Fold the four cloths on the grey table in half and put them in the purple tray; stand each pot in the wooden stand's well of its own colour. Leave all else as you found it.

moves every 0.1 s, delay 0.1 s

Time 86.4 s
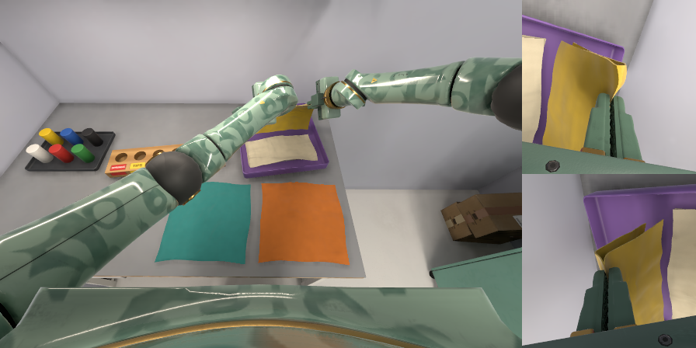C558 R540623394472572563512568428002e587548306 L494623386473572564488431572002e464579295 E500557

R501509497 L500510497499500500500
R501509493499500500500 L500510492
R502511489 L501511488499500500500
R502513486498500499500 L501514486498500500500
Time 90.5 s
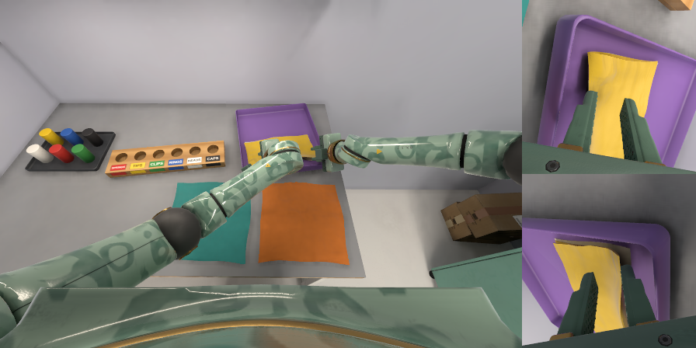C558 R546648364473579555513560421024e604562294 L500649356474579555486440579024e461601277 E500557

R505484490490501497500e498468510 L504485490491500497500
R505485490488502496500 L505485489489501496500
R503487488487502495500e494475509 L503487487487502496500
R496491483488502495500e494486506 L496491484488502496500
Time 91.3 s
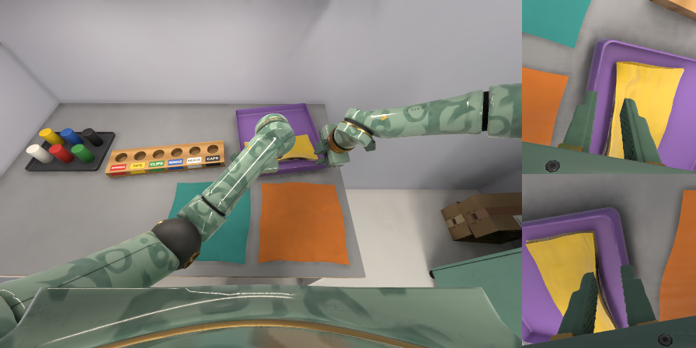C558 R542640349486595528512529405024e597546301 L495640343487595528487470595024e457606271 E500557

R463498468491505497505 L458499474491505497505
R463499469492505497500 L458500474492505498500
R464499470493504497505 L460501475492504498505
R465500472494503498500 L463501477493503499500
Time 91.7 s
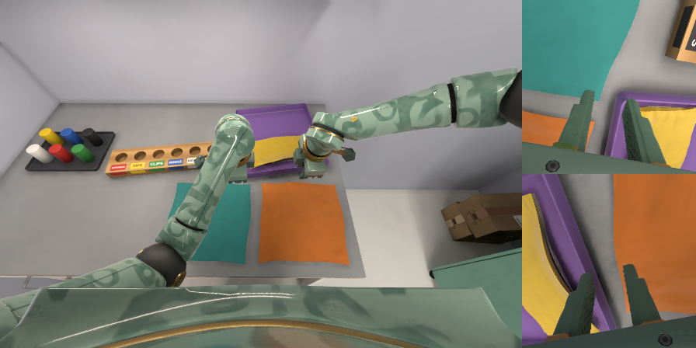C558 R526639335493599515507516401035e585545306 L478640331494599516493484598034e452612261 E500557

R465501473494503498505 L464501478494503499505
R465501473495503498500 L464502478495503499500
R468501476496503499500 L465503479495502499500e492506484
R480501485497502500500 L478502487e481504494
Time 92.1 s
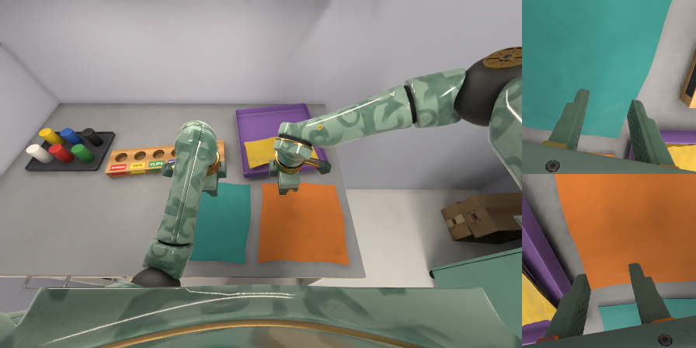C558 R511640323496600508502508400040e573548309 L462640322497600508498492600039e450616252 E500557

R493500495 Le470501505
R500500500 L500500500499500500500e462498511
Le457495514
Le454491516
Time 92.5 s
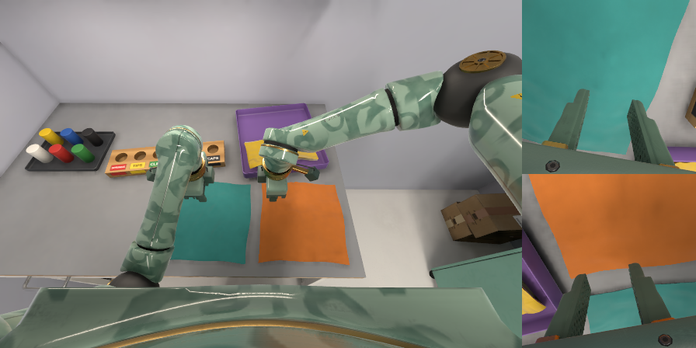C558 R507640320496600506501506400040e571548309 L458641320497600506498494600039e434615255 E500557

Le454486518
L501500500e456482520
Le459479521
Le463476521
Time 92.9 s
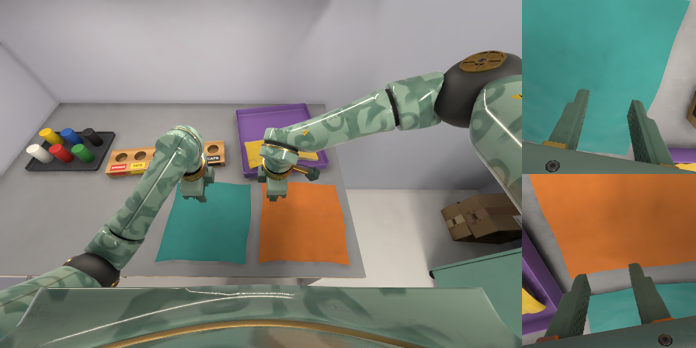C558 R508640320496600506501506400040e571548309 L459641320497600506498494600039e415608264 E500557

R491500494499500499504 L491500495499501499505e466479511
R476502484498502499500 L476502486497502498500e466487492
R466503477497503499500 L466504481497503498500
R463504476497502499500 L463505481497503498500
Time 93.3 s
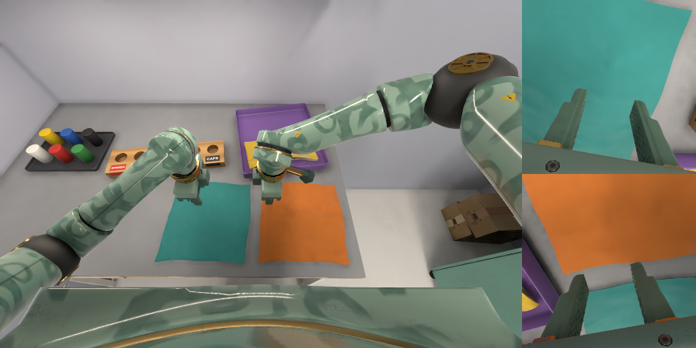C558 R501641316498600503499503400044e563551310 L452641316498600504500496600044e401601262 E500557

R467504480498502499500 L467505483
R473503484499502499500 L473504486499501500500
R478503487 L479503490499501500500
R483502490500501500500 L484502493
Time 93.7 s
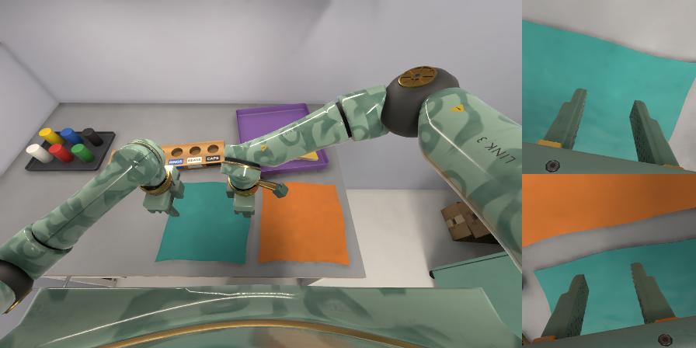C558 R488643308500600501497501400044e551554309 L438643309500600501503499600044e391598253 E500557

R490501494 L489501495500501500500e495499491
hold
R500500499
L501500500
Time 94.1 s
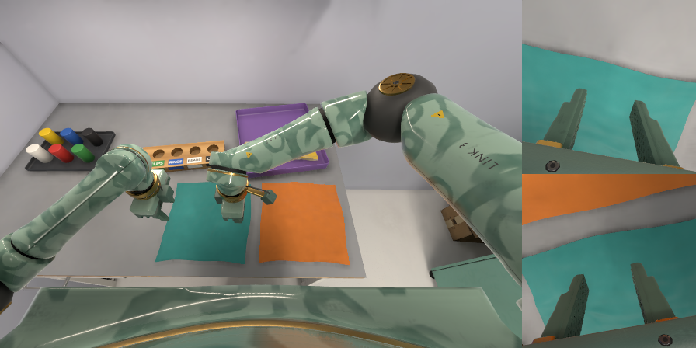C558 R484643306500600501496501400044e548555308 L434644307500600501504499600044e389597251 E500557

hold
R500503500 L500504500
R500510500 L500511500
R501516499 L500516499
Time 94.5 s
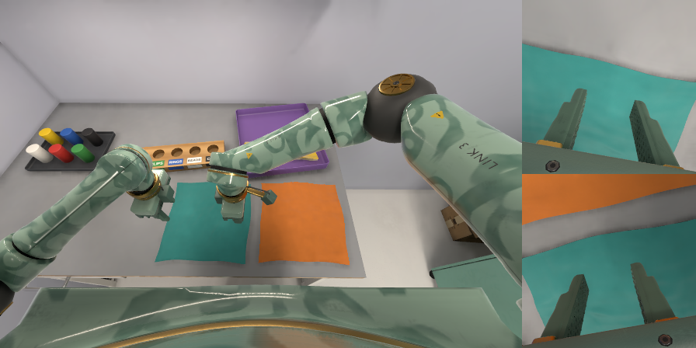C558 R484644306500600500496500400044e548556308 L434645308500600501504499600044e390598250 E500557

R501519499 L500519499
R501519498 L500519500
R501517499500501500500 L501517500500501500500
R501515499 L501515500
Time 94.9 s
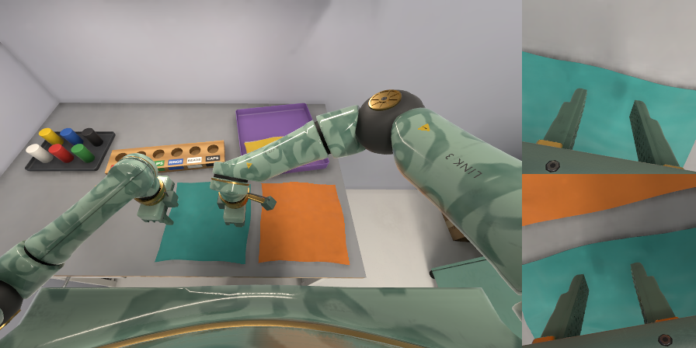C558 R484652305500600500496500400044e547562306 L434654307500600501504499600044e393601248 E500557

R500513499 L500513500
R500509499 L500510499
R501507499 L500507499
R501504500 L500504500
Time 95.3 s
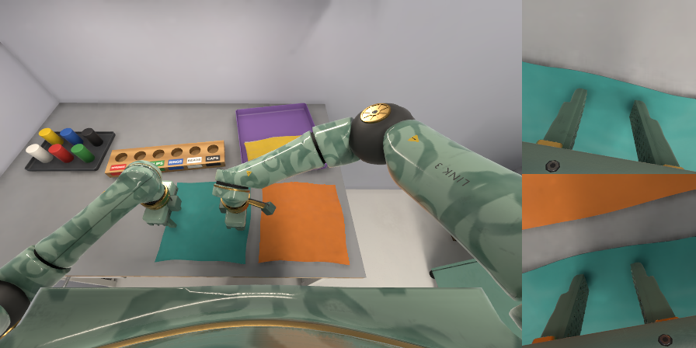C558 R484658305500600500495500400044e546565305 L434659307500600501505499600044e394602247 E500557

R500502500 L500502500500500500497
R500502500 L500502500500500499496
hold
L500502500500500500503
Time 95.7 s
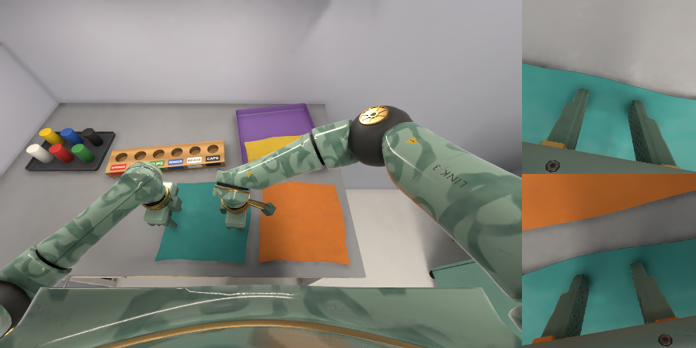C558 R484658305500600500495500400043e546565305 L434659308500600500505500600041e394602248 E500557

hold
hold
hold
hold
R500502500500500500492 L500502500501500500490
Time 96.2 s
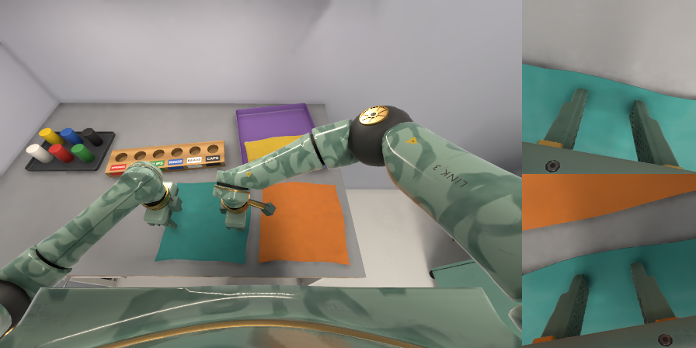C558 R484658305500600500495500400043e546565305 L434659308500600500505500600044e394602248 E500557

L500502500501500500490
hold
hold
R501502501501500500492 L500503500500500499493
hold
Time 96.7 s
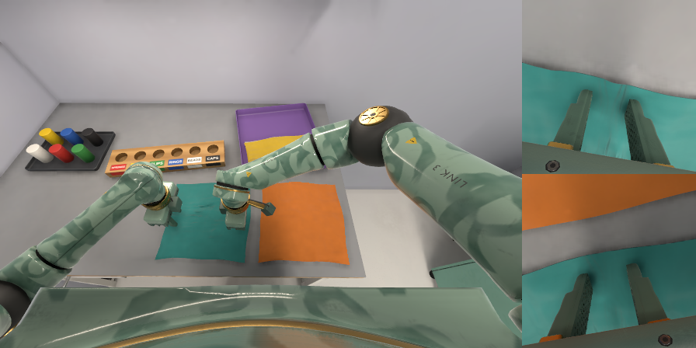C558 R484658305500600499495499400028e546565305 L434659308500600501505499600034e394602248 E500557

hold
hold
R501502502500500500491 L500502501500499500492
hold
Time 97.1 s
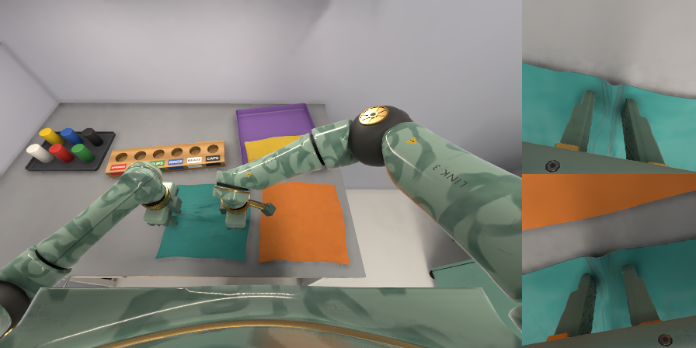C558 R484658305500600500495500400019e546565305 L434659308500600500505500600020e394602248 E500557

hold
R500502502501501500493 L500502500501500500493
hold
hold
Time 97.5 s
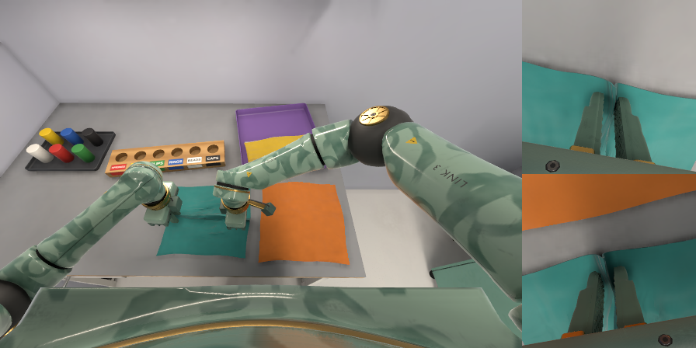C558 R484658305500600500494500400012e546565305 L434659308500600501505499600013e394602248 E500557

hold
R501502501501500500494 L500502500500500499494
R501502501501500500494 L500502500500500499494
R501502501500500500495 L499502500500500500495
